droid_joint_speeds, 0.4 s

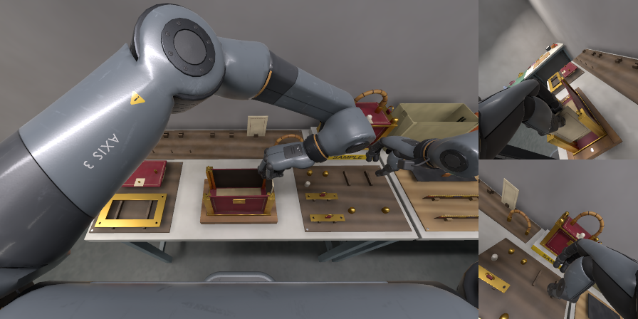R joints 66 120 -95 119 -95 22 -160, 437 -400 928, 0 0 -100, 100 1 0, 32, tips 17 22 123, 26 71 125, 6 71 124, -13 40 66. L joints 113 -2 -111 64 -64 104 -15, 405 -88 939, -1 16 -99, 1 -99 -16, 0, tips 16 -37 123, 24 -52 125, 6 -53 124, -14 -43 56. Torso joints 661. Base. Head 0 55. Camera 123 0 1405, 57 0 -82, 0 -100 0

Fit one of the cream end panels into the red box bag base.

[0.00, 0.00, 0.00, 0.00, -0.01, -0.01, 0.01, 0.66, 0.000, 0.000, 0.000, 0.000, 0.000, 0.000, 0.000, 0.000, 0.000, 0.000, 0.000, 0.000, -0.37, -0.07, 0.13, -0.15, -0.37, 0.06, 0.07, 1.00, 0.000, 0.000, 0.000, 0.000, 0.000, 0.000, 0.000, 0.000, 0.000, 0.000, 0.000, 0.000, 0.003, 0.000, 0.000, 0.000, 0.00, 0.00]
